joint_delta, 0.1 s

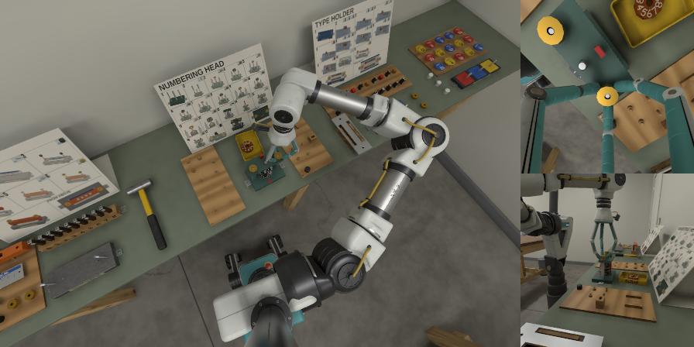R joints 125 58 -100 111 -71 97 -66, 451 -211 125, 0 1 -100, 49 -87 0, 24, tips 0 -18 199, 16 7 199, -15 11 199. Torso joints 251. Camera 142 -28 868, 34 -12 -93, -35 -94 0

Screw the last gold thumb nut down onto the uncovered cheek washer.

R520498474502505488858485t500507498i489498497m507493497
